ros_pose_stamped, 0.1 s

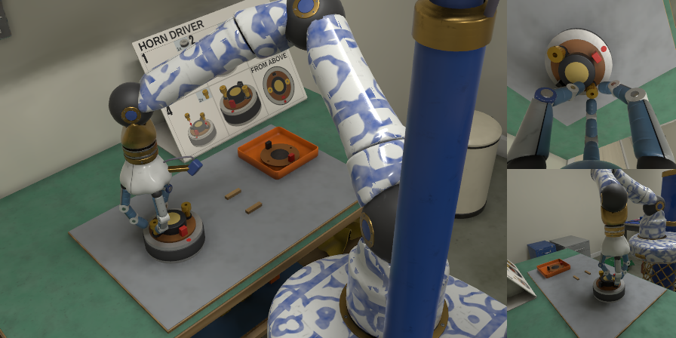R 516 129 90, 0 0 -100, -38 92 0, 25, tips 0 -20 147, 18 10 146, -18 10 147. Base. Camera -289 537 834, 63 -51 -59, -66 -75 -5
pose: {position: {x: 0.5162, y: 0.1291, z: 0.0897}, orientation: {x: 0.195, y: -0.981, z: 0.000, w: 0.001}}
gripper: {position: 0.0250}
thumb: {thumb_x: 0.0000, thumb_y: -0.0205, thumb_z: 0.1469}
index: {index_x: 0.0175, index_y: 0.0104, index_z: 0.1464}
middle: {middle_x: -0.0180, middle_y: 0.0101, middle_z: 0.1470}
base: {forward: 0.0000, left: 0.0000, turn_left: 0.000}

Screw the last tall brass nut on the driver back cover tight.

pose: {position: {x: 0.5160, y: 0.1294, z: 0.0894}, orientation: {x: 0.193, y: -0.981, z: 0.000, w: 0.001}}
gripper: {position: 0.0239}
thumb: {thumb_x: 0.0000, thumb_y: -0.0190, thumb_z: 0.1469}
index: {index_x: 0.0166, index_y: 0.0100, index_z: 0.1468}
middle: {middle_x: -0.0166, middle_y: 0.0091, middle_z: 0.1470}
base: {forward: 0.0001, left: -0.0001, turn_left: 0.000}
